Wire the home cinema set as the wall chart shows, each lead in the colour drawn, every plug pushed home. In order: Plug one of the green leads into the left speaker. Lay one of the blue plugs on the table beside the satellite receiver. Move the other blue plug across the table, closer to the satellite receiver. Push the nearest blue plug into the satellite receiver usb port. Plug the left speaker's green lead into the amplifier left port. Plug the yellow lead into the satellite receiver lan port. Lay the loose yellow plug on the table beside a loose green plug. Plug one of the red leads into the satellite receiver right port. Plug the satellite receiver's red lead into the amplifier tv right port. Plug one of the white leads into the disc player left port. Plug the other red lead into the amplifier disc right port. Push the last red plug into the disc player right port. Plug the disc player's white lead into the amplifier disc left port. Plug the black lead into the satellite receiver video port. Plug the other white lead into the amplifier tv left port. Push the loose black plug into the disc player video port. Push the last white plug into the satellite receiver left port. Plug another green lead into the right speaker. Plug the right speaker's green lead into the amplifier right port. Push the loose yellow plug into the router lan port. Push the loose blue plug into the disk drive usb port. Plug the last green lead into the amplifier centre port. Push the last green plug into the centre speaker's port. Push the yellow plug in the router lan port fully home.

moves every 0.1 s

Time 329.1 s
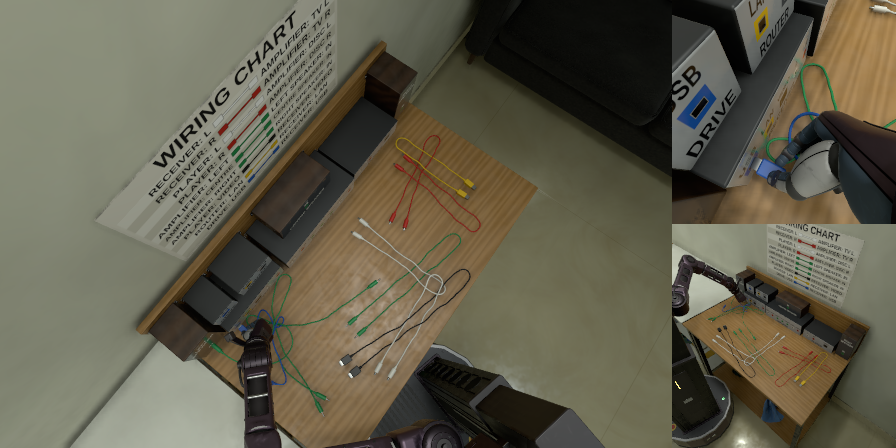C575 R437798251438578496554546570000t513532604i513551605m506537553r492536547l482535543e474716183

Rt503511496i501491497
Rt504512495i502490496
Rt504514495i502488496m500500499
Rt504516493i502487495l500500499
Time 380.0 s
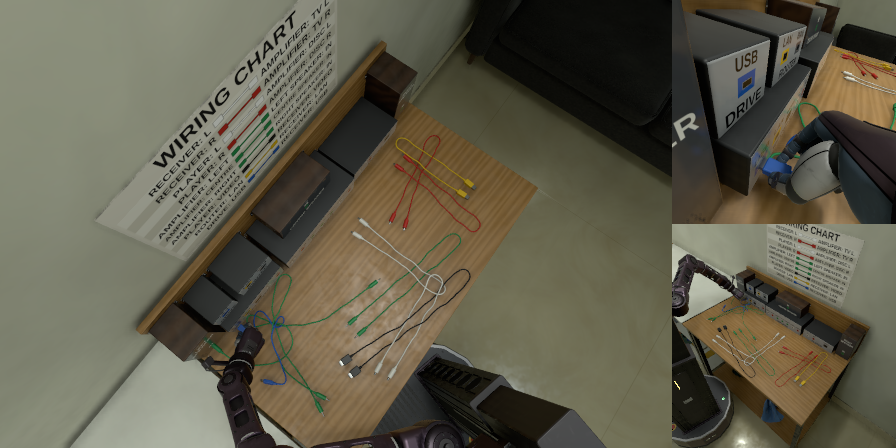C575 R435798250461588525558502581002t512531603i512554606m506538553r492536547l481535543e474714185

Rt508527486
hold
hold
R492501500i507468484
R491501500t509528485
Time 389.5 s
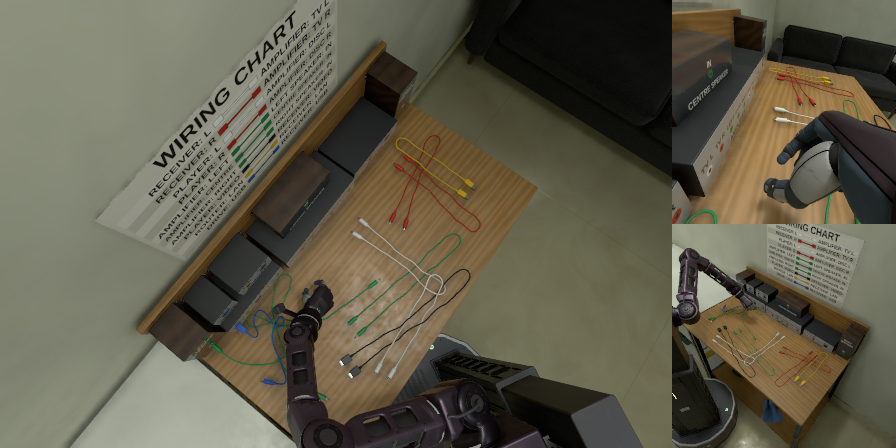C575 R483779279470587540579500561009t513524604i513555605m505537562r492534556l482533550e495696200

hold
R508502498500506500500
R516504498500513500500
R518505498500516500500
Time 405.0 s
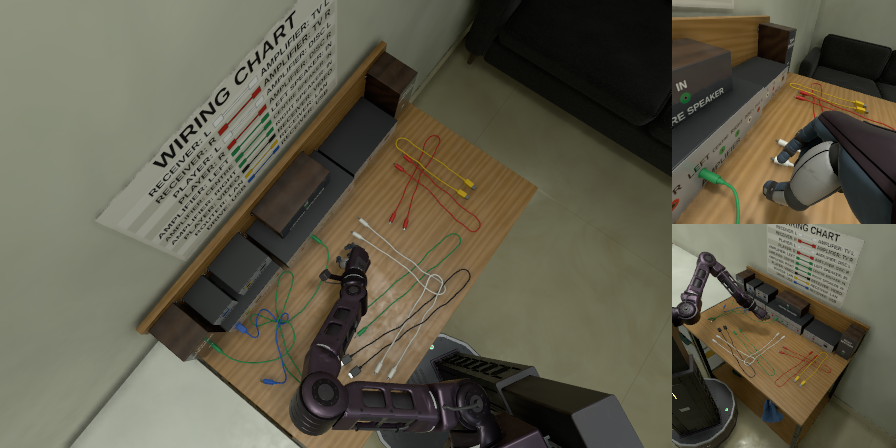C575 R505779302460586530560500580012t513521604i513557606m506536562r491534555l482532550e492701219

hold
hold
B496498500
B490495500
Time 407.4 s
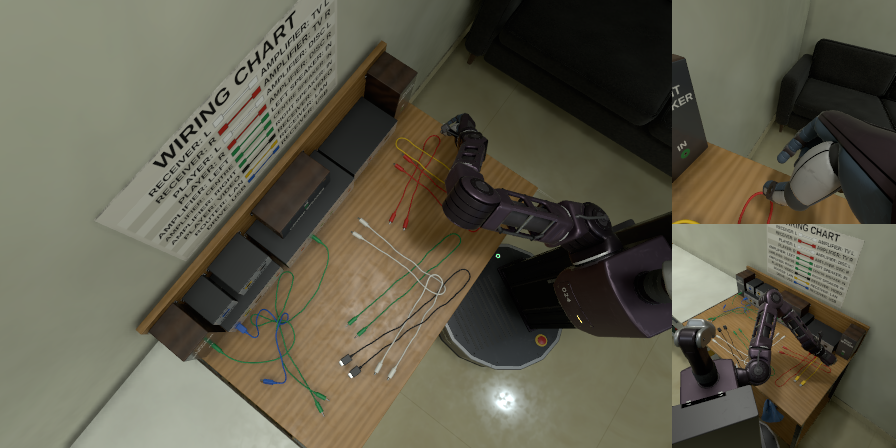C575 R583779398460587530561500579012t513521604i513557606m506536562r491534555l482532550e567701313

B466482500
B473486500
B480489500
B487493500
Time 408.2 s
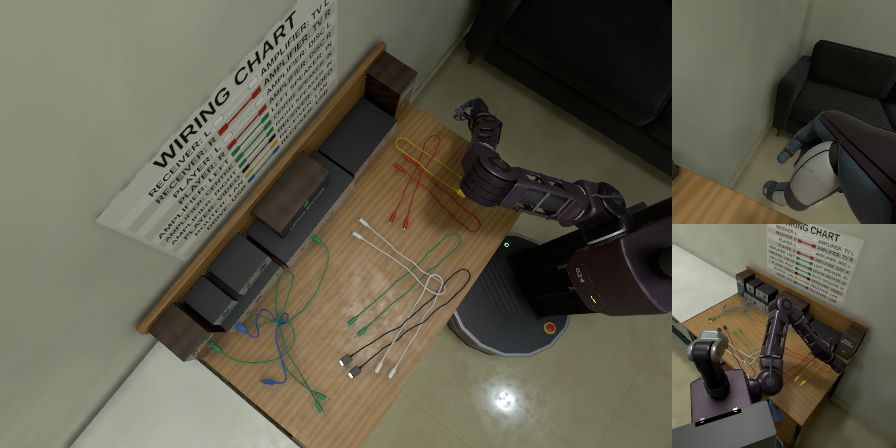C575 R591779408460587531561500579012t513521604i513557606m506536562r491534555l482532550e578701325

hold
hold
hold
R500501493500492500500
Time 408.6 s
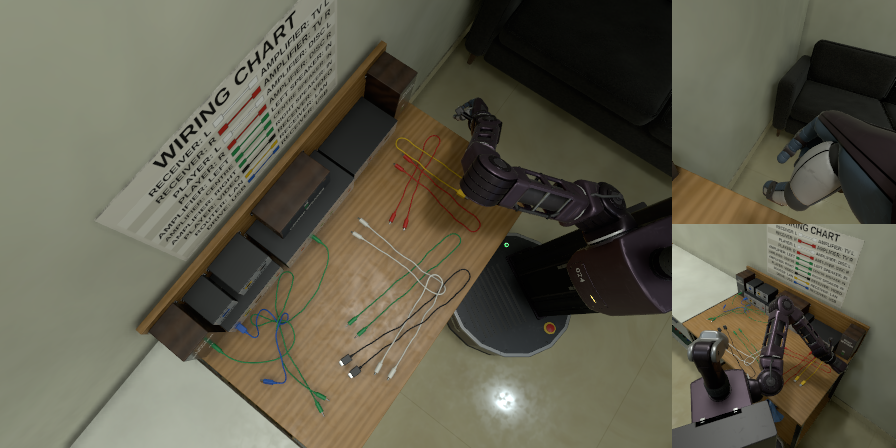C575 R591779407460587530560500580012t513521604i513557606m506536562r491534555l482532550e578701325

R500502488500484500500
R501502486500482500500
R501502487500482500500
R501502488500481500500
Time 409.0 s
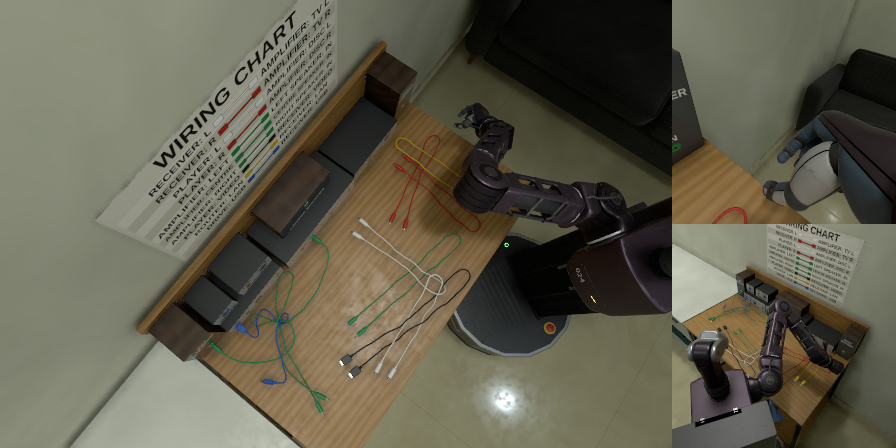C575 R591780401454587518536500593012t513521604i513557606m506536562r491534555l482532550e575706323

R500502490500481500500
R500502490500481501500
R501502490500482501500
R501502490500481500500e500507517
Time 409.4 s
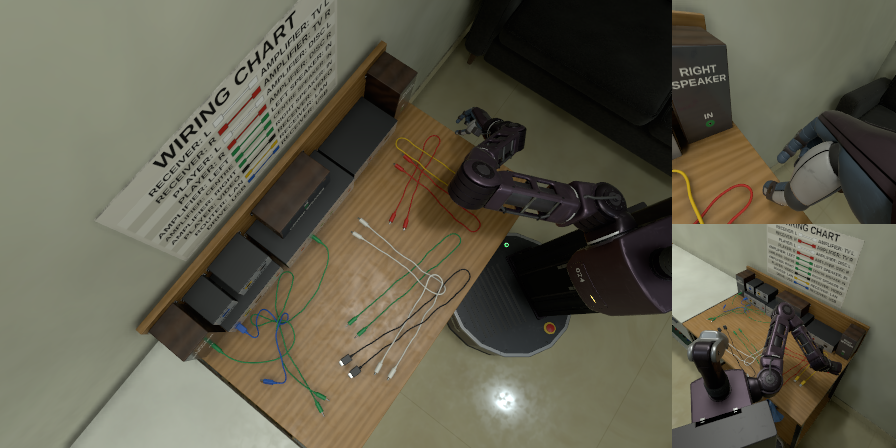C575 R590781397450587505509500600012t513521604i513557606m506536562r491534555l482532550e574712327

R500502491500481500500e502504520
R500501491500481500500e505496523
R500501491500482500500e509488527
R500501492499482501500e512483531
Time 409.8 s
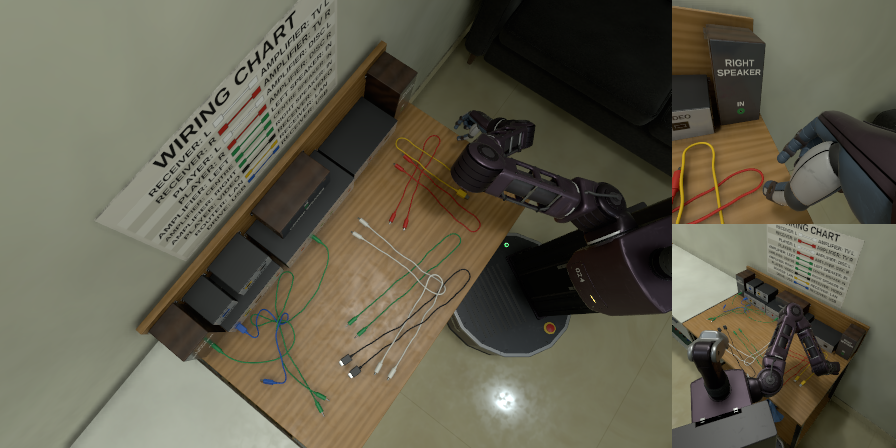C575 R590782393451587491481500598012t513521604i513557606m506536562r491534555l482532550e576710336

R499502492499481500500e514483530
R499502492500481500500e515484528
R500501491500481500500e516485527
R500501491500481500500e518485526
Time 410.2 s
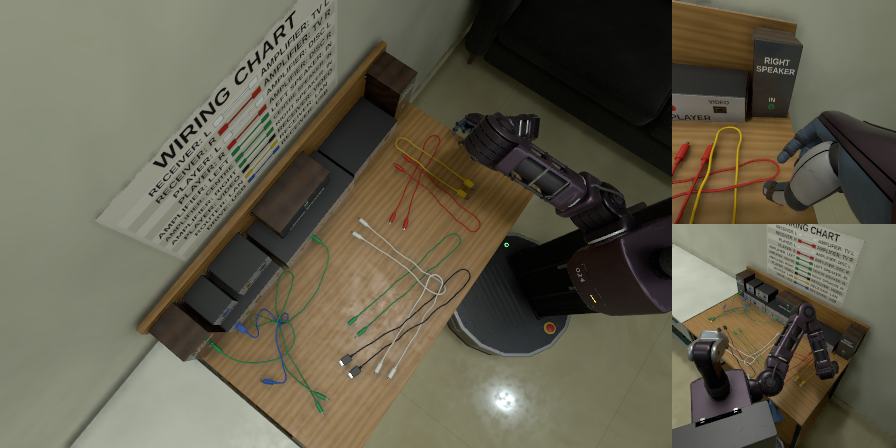C575 R590783389456587477454500589012t513521604i513557606m506536562r491534555l482532550e582703348

R499501492500482500500e517486522
R499501492500482500500e518488521
R499501492500481500500e518489520
R499501492500481500500e519489519
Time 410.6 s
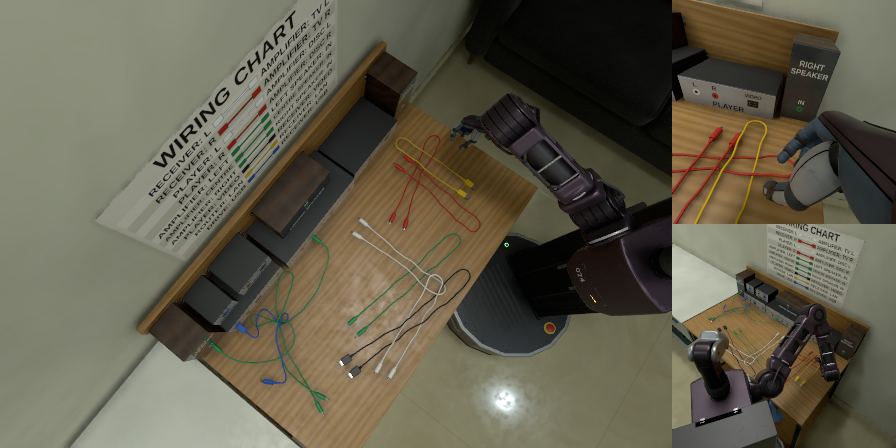C575 R589784385464587466431500573012t513521604i513557606m506536562r491534555l482532550e590697357

R499501492500481500500e518489517
R499501491500482500500e518490516
R499502491500482500500e518491515
R499501491500481500500e519492514
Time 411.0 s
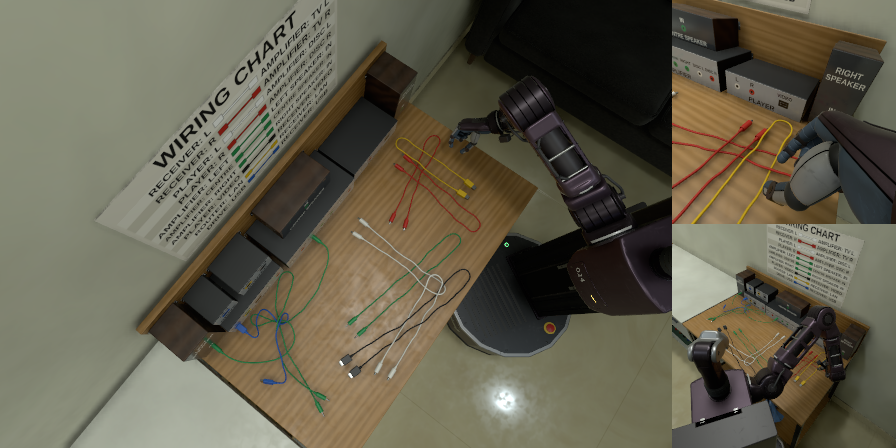C575 R589785382475587457414500551012t513521604i513557606m506536562r491534555l482532550e598693364

R499501492500481500500e519492513
R498501492500482500500e515495511
R498501491500482500500e506500507
R498501491500482500500e499504503
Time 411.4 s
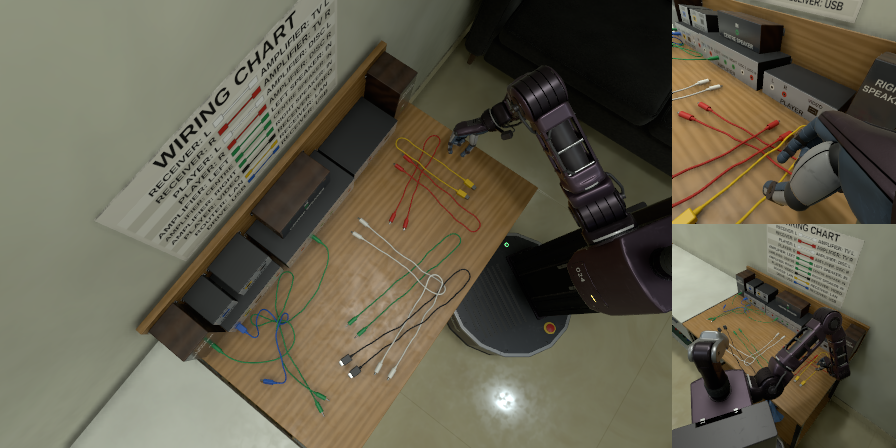C575 R589785378487587452403500525012t513521604i513557606m506536562r491534555l482532550e603690368

R498502491500481500500e497505501
R498502490500481500500
R498501490500481500500
R498501490500482500500e499503501
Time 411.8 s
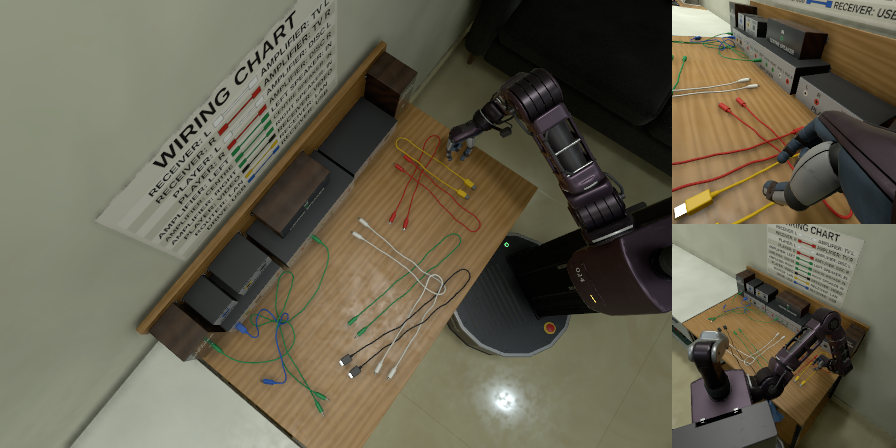C575 R588786374502587450400500497012t513521604i513557606m506536562r491534555l482532550e602692368

R499502490500482499500e505501505
R499502490500481500500e503501504
R498501490500481500500e497503500
R498501489500482500500
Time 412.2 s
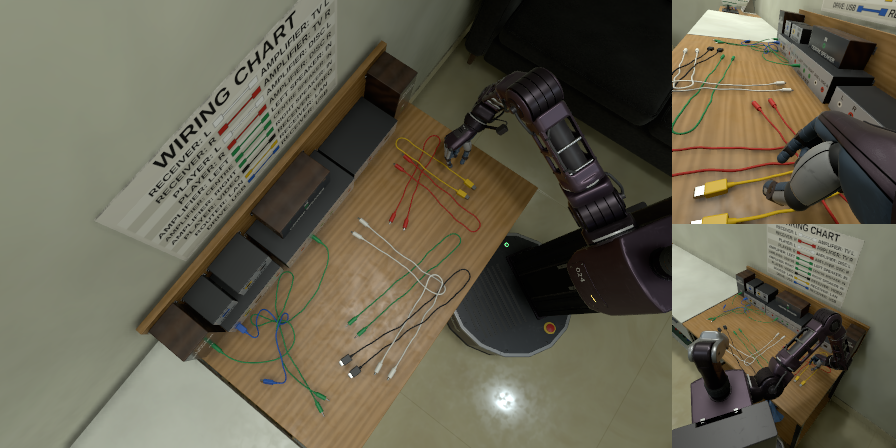C575 R588787370516587453405500469012t513521604i513557606m506536562r491534555l482532550e602693369

R498501489500482500500
R499502489500482500500
R498503488500481500500
R498503487500481500500
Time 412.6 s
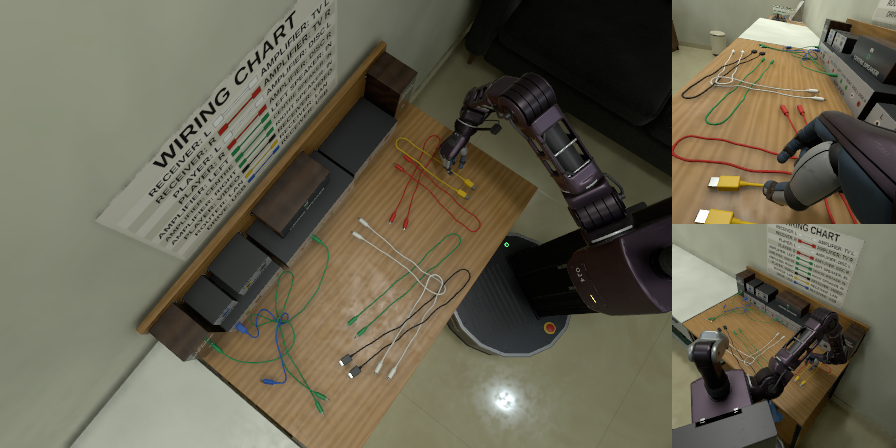C575 R588788366528587459417500444012t513521604i513557606m506536562r491534555l482532550e599694367

R499503487500482500500
R500504488500482500500
R502506488500481500500
R503509490500481500500
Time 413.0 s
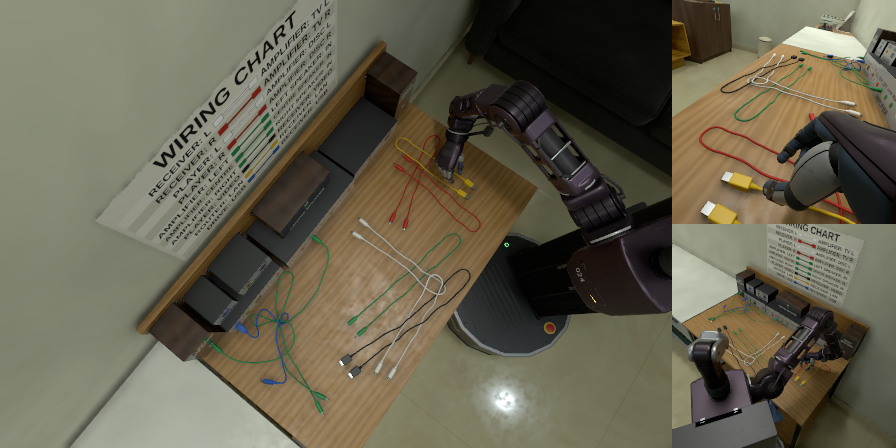C575 R588791361539587468436500423012t513521604i513557606m506536562r491534555l482532550e595697364

R504510493500483500500
R503507496500490500500
R502502498
hold
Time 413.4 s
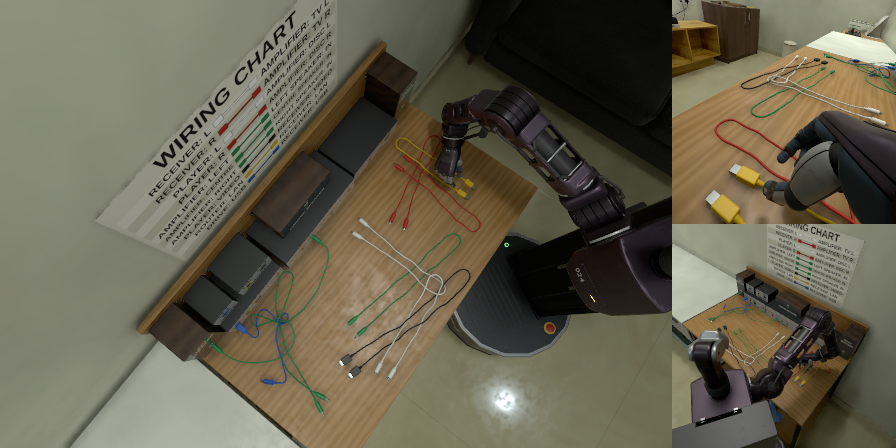C575 R589793360542587473446500416012t513521604i513557606m506536562r491534555l482532550e593699363

hold
hold
hold
R500500499
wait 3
R506510493500502500500
R512520487500505500500
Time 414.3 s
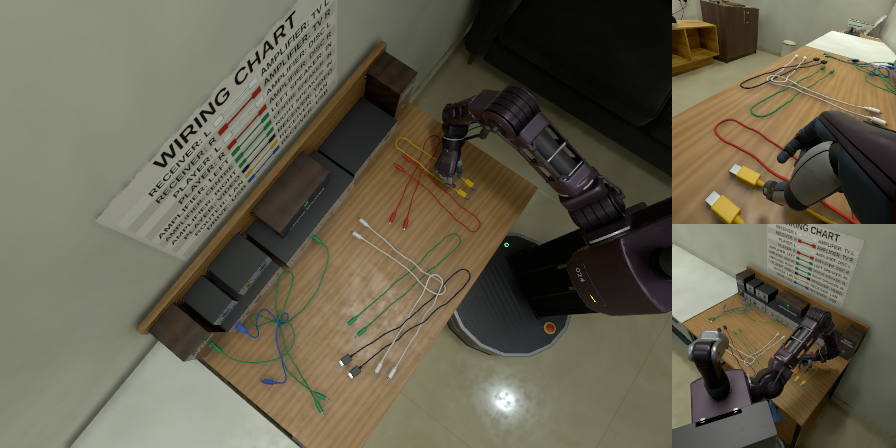C575 R590795359542587473445500416012t513521604i513557606m506536562r491534555l482532550e593700363

R513523488500505500500
R510521491500503500500e505513513
R506518495
R502514498
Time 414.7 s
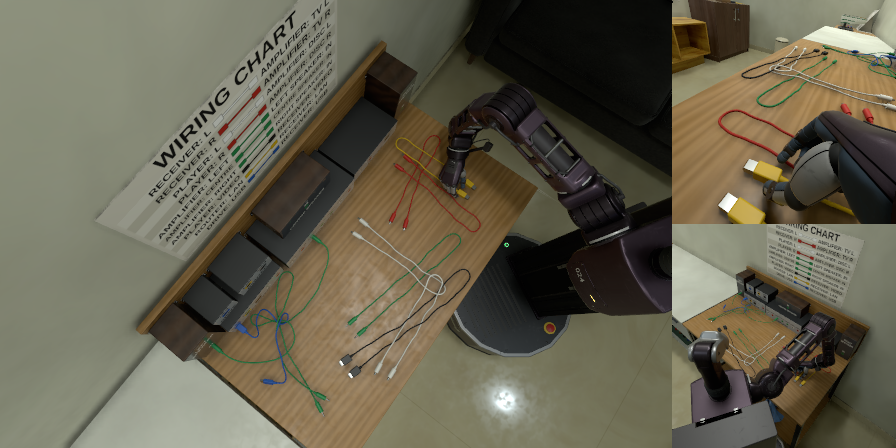C575 R594805355541586470441500419012t513521604i513557606m506536562r491534555l482532550e594706368

R501508499
hold
hold
Rt499504500i500495500
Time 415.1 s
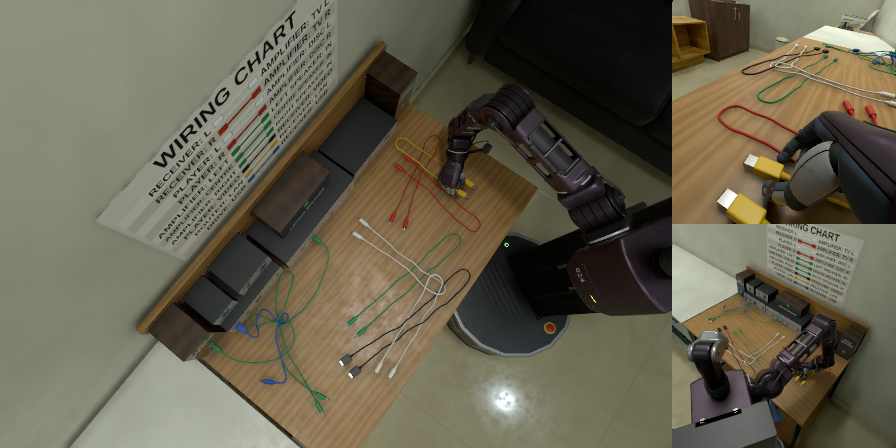C575 R594806355541586470441500419012t513521604i513556606m506536562r491534555l482532550e594707369

hold
Rt499505500i500494500
R501502500501500500500t500504500i501492499
Rt500504500i501492499
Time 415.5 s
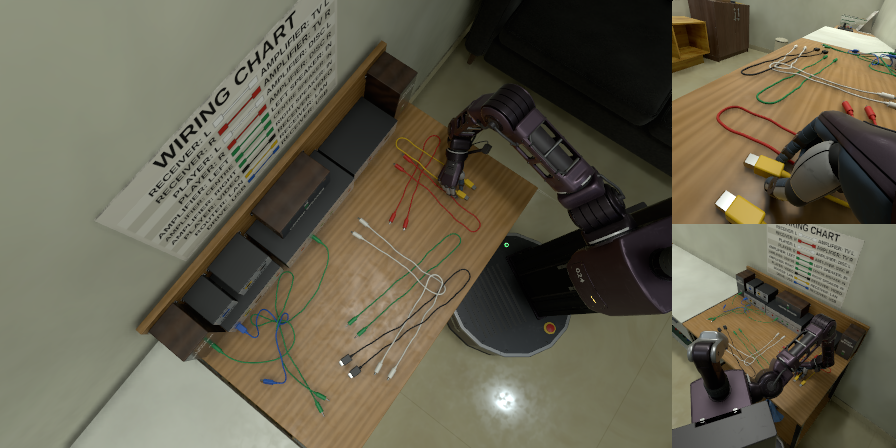C575 R594806355540587470441500419006t513526604i513552606m506536562r491534555l482532550e594707369

Rt500504500i501491499
R502502500t499503499i500495498
Rt500507498i501490497m500500499r500500499l500501499
Rt501512496i502486495m500500497r500500497l501500498
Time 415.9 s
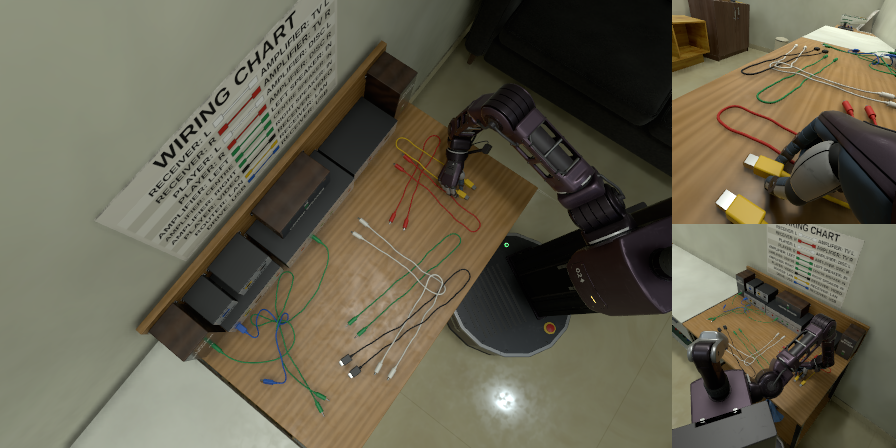C575 R594806355540587470441500419005t513526604i513551606m506537562r491534555l482533550e594707369

hold
R502500500t501513496i502486495m500500497l501501498
R502497500t500512496m500500497r500500498l501500498
R501492499r500500498
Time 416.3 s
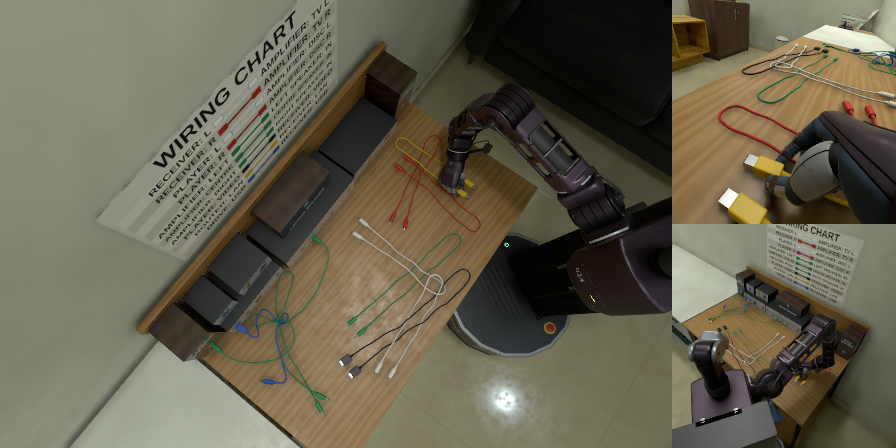C575 R594805355541587471441500419004t513527604i513550606m506537558r492534552l483533547e594707369

R500488499t500508498i501490497m500500497r500500498l500500498
R500487499t501505499i501493498r500500498l500500498
R500486499r500501498l500501499
R501489499t501506498r500501499
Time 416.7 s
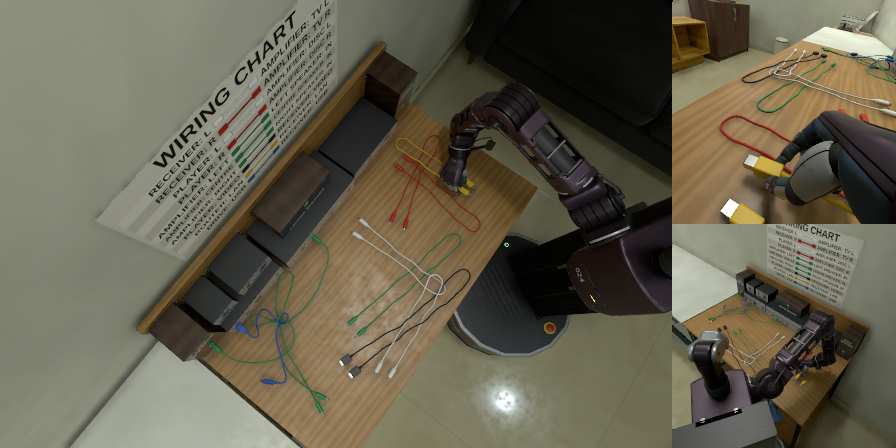C575 R594800355540587471441500419005t513526605i513550606m506537555r492534549l482533545e594702366

R501494499l500501500
hold
hold
R500500499
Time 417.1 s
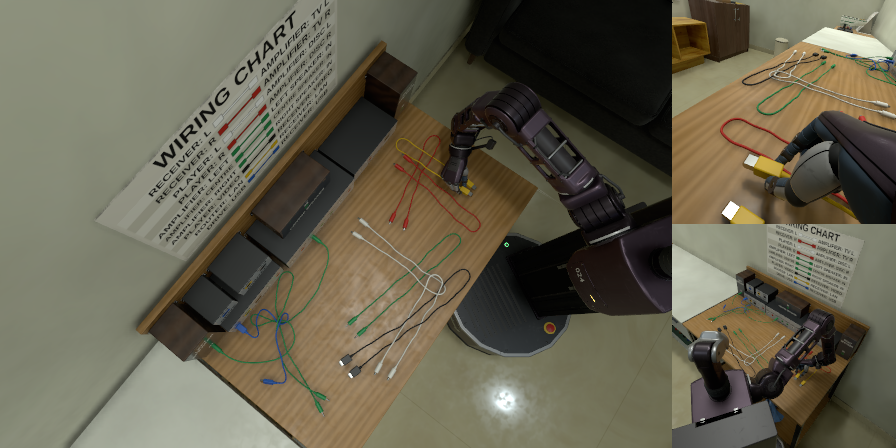C575 R594799355541587471441500419005t513526604i513550606m506537555r492535549l482534545e594701366

R500495499t500509498i501491497
R500487499r500501499l500500499
R501477499m500501499
R501468499
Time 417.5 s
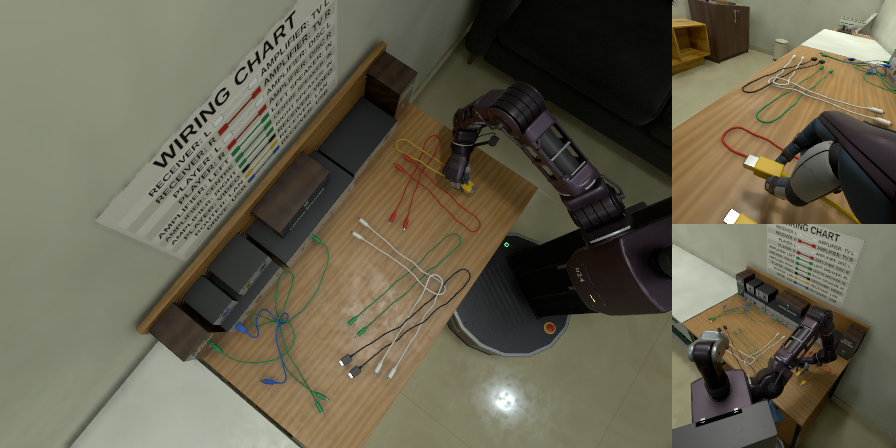C575 R594792355540587471441500419005t512526604i513550606m506537555r492535549l482534544e595696363

R500463499t502511497i502490497m500501499r500500499l500501499
R500463499t502512496i502488496m500500499
R501473499t502514496i502486495r500501499
R501487499t501515495i502484494m500500499l500500499
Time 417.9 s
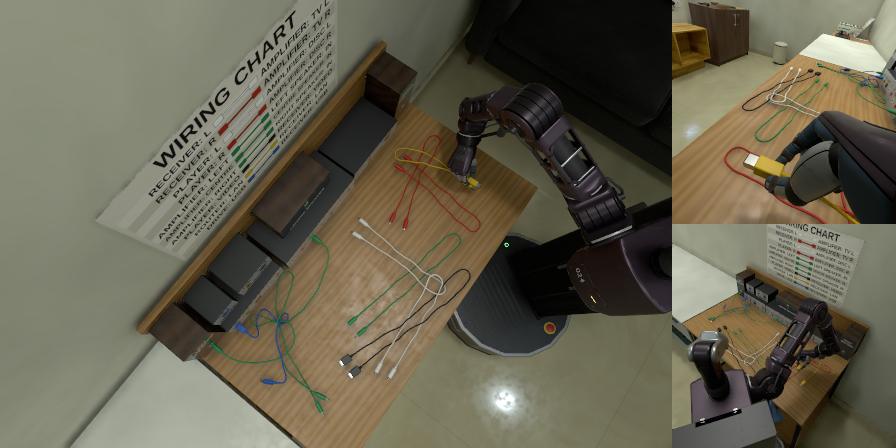C575 R594779355540587471441500419005t513527604i513550606m506538554r492536548l482535543e597686356

Rt501513496i502486495m500500499
Rt501509498i502491497
hold
B501501503
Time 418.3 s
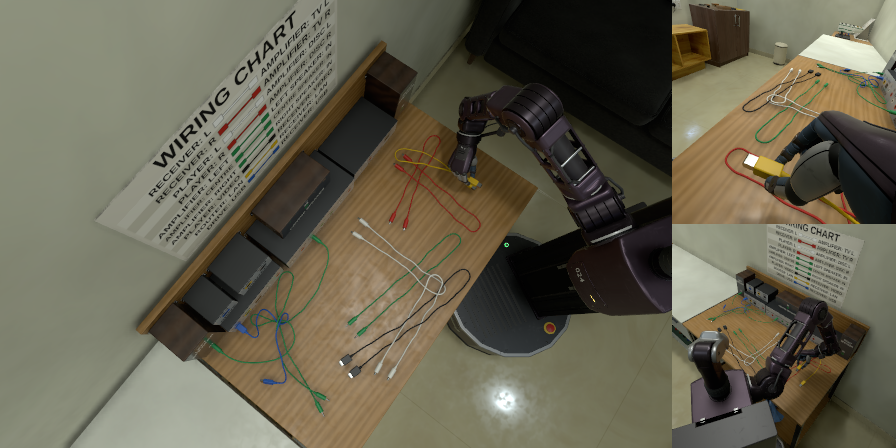C575 R594779355541587471441500419005t513526605i514550606m506538553r492536547l481535543e597686355

Ri501491497 B503505513
B506510527
B509514541
B511518553
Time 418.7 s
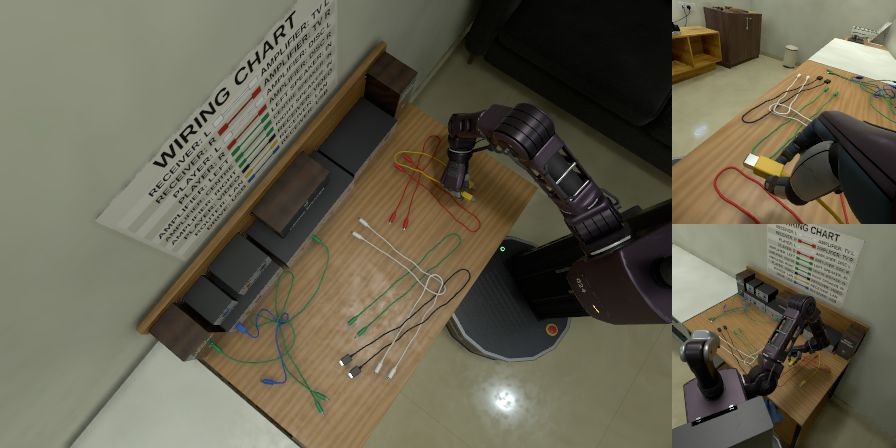C575 R588779341543587475449500414005t513526605i513550606m506538553r492536547l481535543e591686344

B512522562
B514525569
B515526572
B515526572
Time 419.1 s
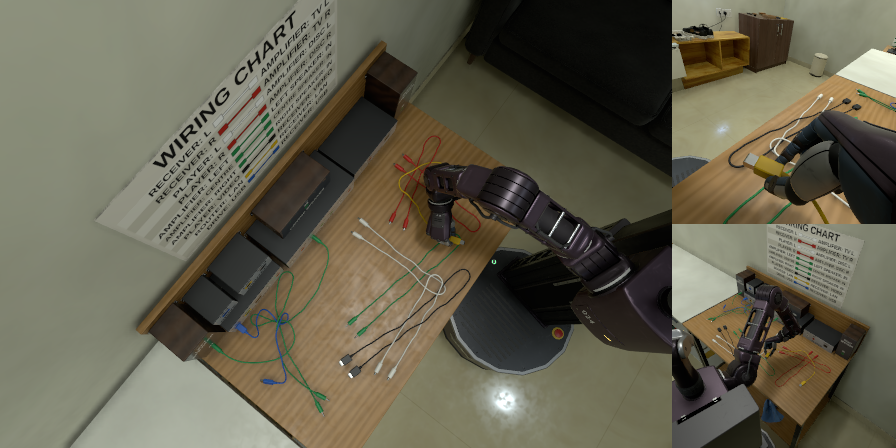C575 R577779307548587485468500405005t513526605i513550606m506538553r492536547l481535543e581686313

B514524568
B512522563
B511519554
B509516544
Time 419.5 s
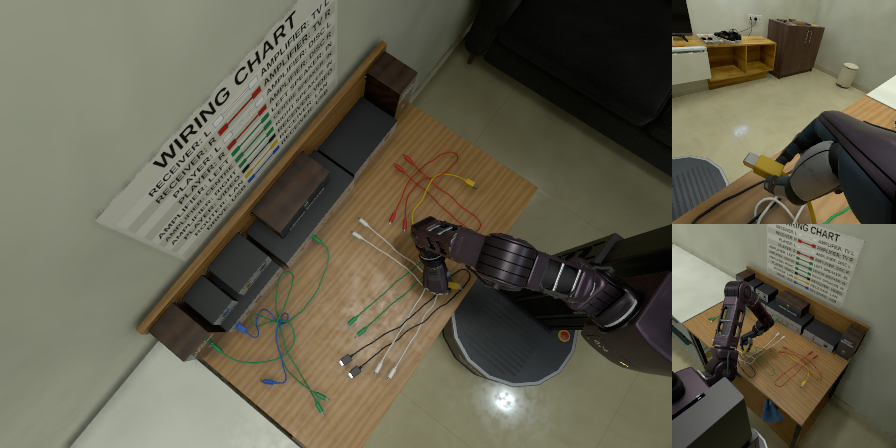C575 R575779278550587493486500401005t513526605i513550606m506538553r492536547l481535543e577686282

B506511531
B503505517
hold
hold
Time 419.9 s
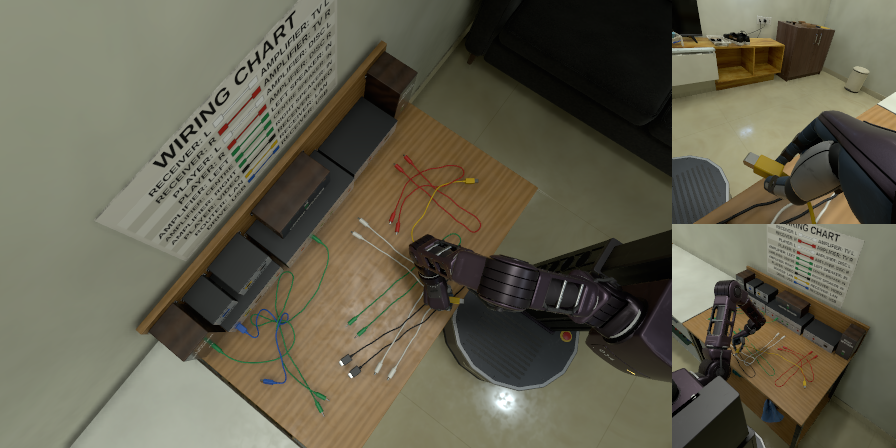C575 R575779271550586496491500400005t513526605i513550606m506538553r492536547l481535543e577686272

hold
hold
hold
hold
hold
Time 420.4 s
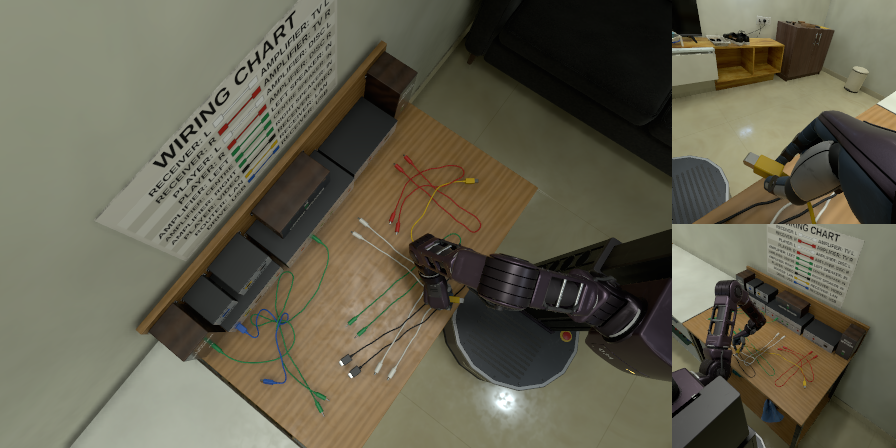C575 R575779271550587495490500400005t513526605i513550606m506538553r492536547l481535543e577686273

hold
hold
hold
R493500498500507500500
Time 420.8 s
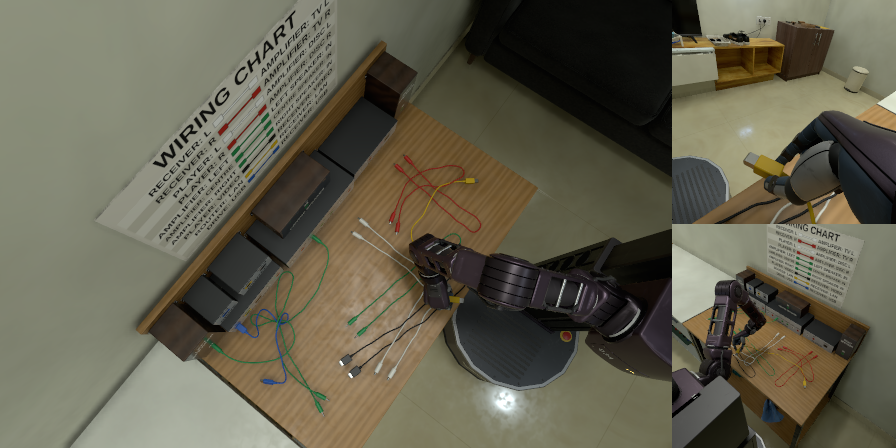C575 R574779271550587495489500401005t513526605i513550606m506538553r492536547l481535543e577686273

R485501496500515500500e500502512
R482502496500518500500e501501514
R483501496500519500500
R485501496500519501500t499510497l501500501
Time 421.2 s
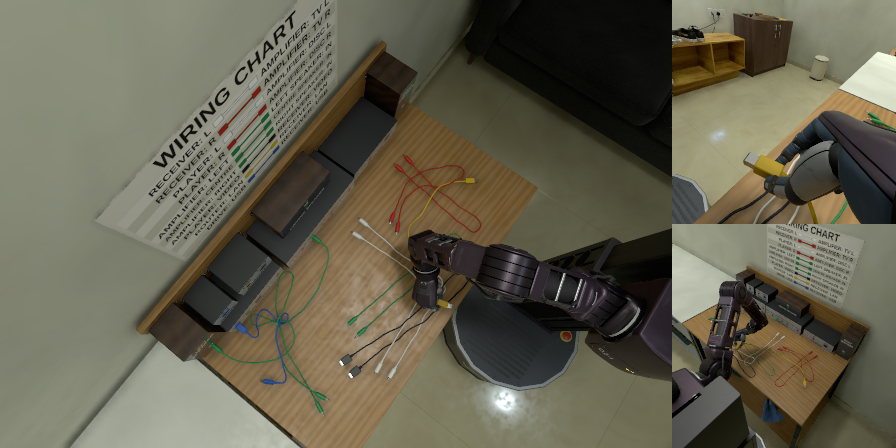C575 R566779269547586482463500407005t513526605i513550606m506538553r492536547l481535543e577686277

R486501496500519501500t500511497
R487501497500520500500t499510497
R487501497500520500500t500510497
R488501497500519501500
